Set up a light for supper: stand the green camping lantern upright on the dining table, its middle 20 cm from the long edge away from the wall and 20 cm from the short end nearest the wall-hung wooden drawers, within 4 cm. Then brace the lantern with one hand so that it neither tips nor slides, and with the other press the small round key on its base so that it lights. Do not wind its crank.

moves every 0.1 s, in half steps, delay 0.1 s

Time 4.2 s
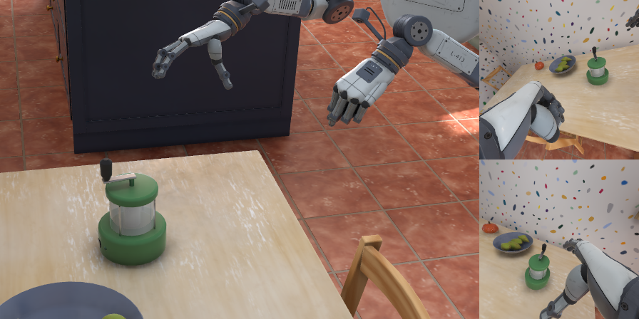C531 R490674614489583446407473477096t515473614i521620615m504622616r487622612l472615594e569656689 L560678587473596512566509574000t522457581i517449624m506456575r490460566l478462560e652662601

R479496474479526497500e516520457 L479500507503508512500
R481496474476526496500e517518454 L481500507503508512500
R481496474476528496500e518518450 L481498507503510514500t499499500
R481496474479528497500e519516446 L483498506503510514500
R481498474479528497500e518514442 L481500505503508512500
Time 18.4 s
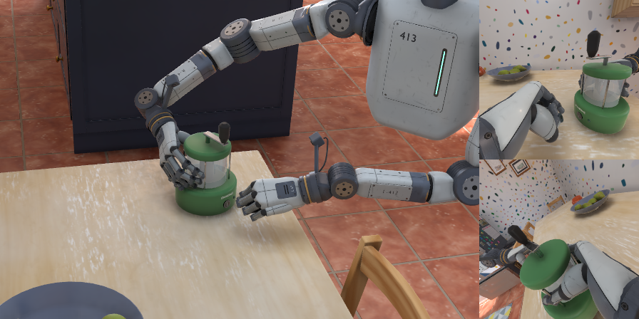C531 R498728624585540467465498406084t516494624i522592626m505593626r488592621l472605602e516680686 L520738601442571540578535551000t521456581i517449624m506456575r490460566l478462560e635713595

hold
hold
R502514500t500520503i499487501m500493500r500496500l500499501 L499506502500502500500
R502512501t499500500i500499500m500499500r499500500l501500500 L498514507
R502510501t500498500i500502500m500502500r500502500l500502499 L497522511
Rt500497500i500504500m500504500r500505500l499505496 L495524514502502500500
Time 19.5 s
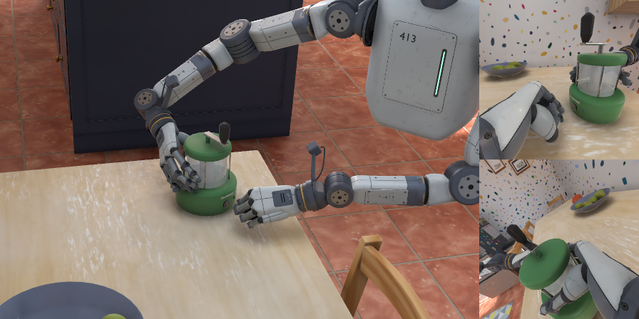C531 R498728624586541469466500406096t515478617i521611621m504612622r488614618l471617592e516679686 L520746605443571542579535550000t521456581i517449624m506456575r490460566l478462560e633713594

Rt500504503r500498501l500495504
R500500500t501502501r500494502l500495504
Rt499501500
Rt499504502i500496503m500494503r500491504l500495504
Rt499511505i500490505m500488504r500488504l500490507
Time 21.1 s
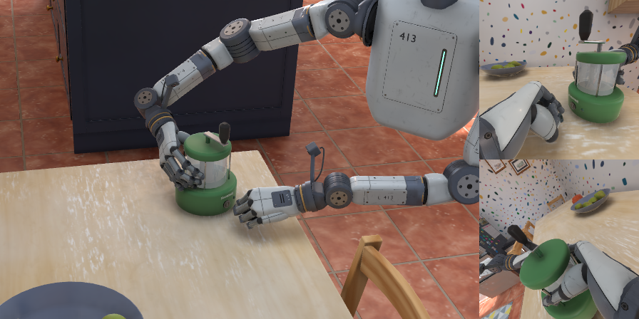C531 R498728624586541468466499406087t515492624i521594626m504594625r489594621l472606601e516679686 L519746606443571542579535550000t521456581i517449624m506456575r490460566l478462560e633713595

Rt500518503i500490501m500495500 Le497490472
L500500500e497490472
Rt500520503i500489501m500494500r499497501 Le496490476
Rt500521503i499488501
Rt500522503i499487501m500493500l500497502 L500500500500502500500e495488479
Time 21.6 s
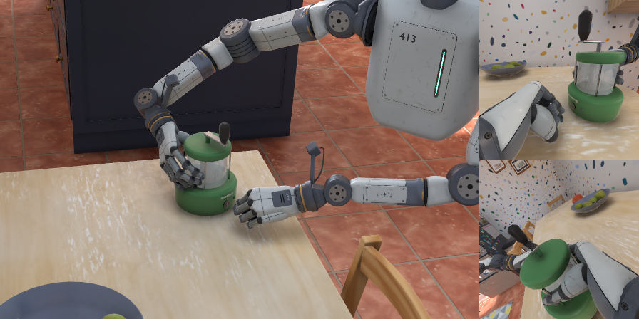C531 R498728624586541469466499406086t515493624i521594626m504594625r489594621l472606601e516679686 L519746606443571541579535550000t521456581i517449624m506456575r490460566l478462560e632711589

Rt500524503 L497500503e491488480
Rt501525503i500486501m500492500 L488500509e484492496
Rt501526503i500485501 L484498516e483496506
L485500516e484498508
Rt500528502i499483500m500491499 L488500511e487498507
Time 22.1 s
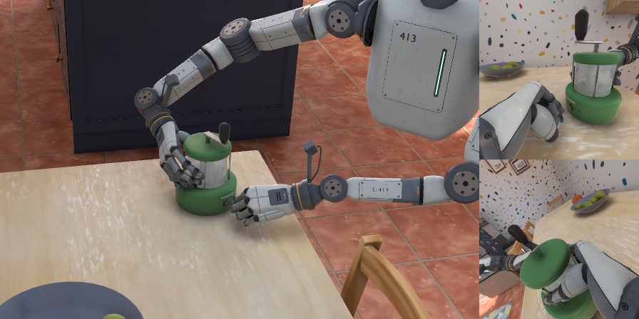C531 R498728624586541468466499406085t515494625i521594626m504594625r489594622l472606601e516679686 L517746608443571542580535549000t521456581i517449624m506456575r490460566l478462560e629709587

Rt500529502 L490500509e489498505
Rt500530502i499482500r499496500 L493500506e490498502
Rt500531502m500490500 L494500508e492498502
Rt500532502i499481500 L494500508e492496502
Rt501533502i499480500r499495500l500496502 Li498501500e494496500
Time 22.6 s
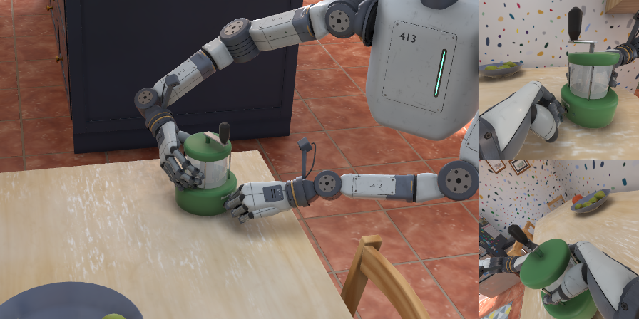C531 R498728624586541468466499406084t515495625i521593626m504594625r489594621l472606601e516679686 L515746610443571542580535549000t521456581i517450624m506456575r490460566l478462560e626708588

Rt501535501m500489499 L500500502
L505500497i498501500
Rt501537501i500478500r499494501l500498501 L515500486
Rt501538501m500488500l500499501 L523496478
Rt501539500i499477499m500488499 L521496478i497500500
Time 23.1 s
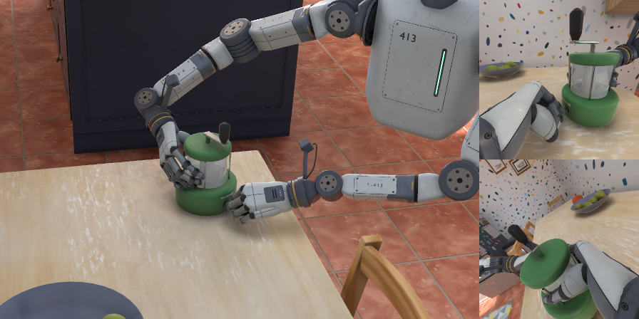C531 R498728624586541468466499406084t515495625i521593626m504594625r489594621l472606601e516679686 L516746609443571542580535549000t521456581i517451624m506456575r490460566l478462560e628708586

Rt501540500i499476499l501497502 L510498489i498499499
Rt501541500m500487499l501495503
Rt501543499i499475499
hold
R500500500500500500500t501545499i499474499m500486499l500496502
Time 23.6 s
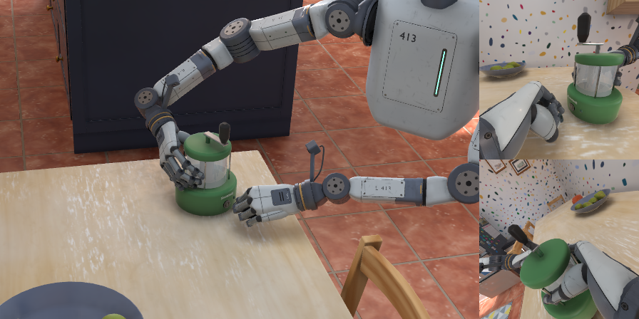C531 R498728624585541468466499406083t515495625i521593625m504594625r489594622l472606601e516679686 L519745606443571542580535549000t521456581i517450623m506456575r490460566l478462560e630707583

Rt501546498i499473499
hold
Rt500547498i500472499l500495503
Rt500529502i500483501m501491500r500496500l500497502 L502498500
R500502500503500497500t500505501i500497500m500498500r500499500l500499500 L506490499
Rt500498500i500502500m500502500r500502500l500501499 L512480499
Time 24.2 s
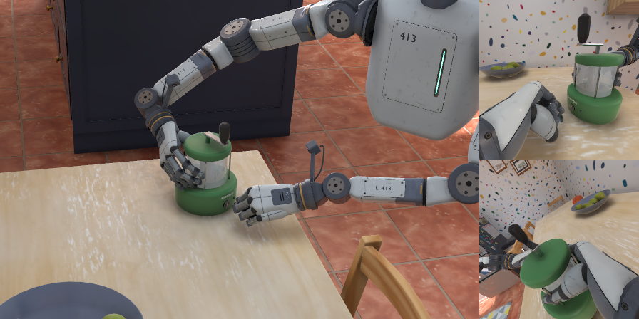C531 R498728624585541468466498406084t516495625i521594626m504594625r489594622l472605602e516679686 L519745606443571542580535549000t521456581i517450623m506456575r490460566l478462560e631707583

R500502500503502497500t500497500i500504500m500504500r500504500l500503498 L516472500
Rt500495499i500509500m500511500r499511500l499507495 L518468500
Rt500486493i500521492m500520494r499522494l498516486 L518466500
R498502499t500476485i500524487m500520491r498529487l497517483 L516470498
R494502501500504500500t500478484m500513492r498524486l498510490 L514474499
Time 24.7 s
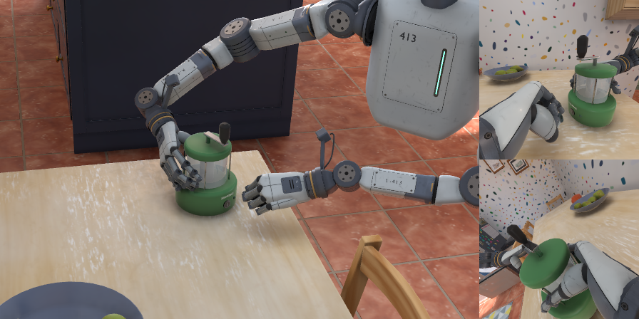C531 R498728624586541468465500406096t515476617i521615619m504614620r488616616l471618591e516679686 L524736605443571542580535549000t521456581i517450623m506456575r490460566l478462560e636705577

R489498507500510500500t500492494m500510493r499512491l499503497 L513476501
R483496513500516500500t499500501r500502498l500500501 L511482501
R474496519500522500500t499503502r500498501 L506488500
R469492526500530500500t500502501r500497502
R471488532500532500500
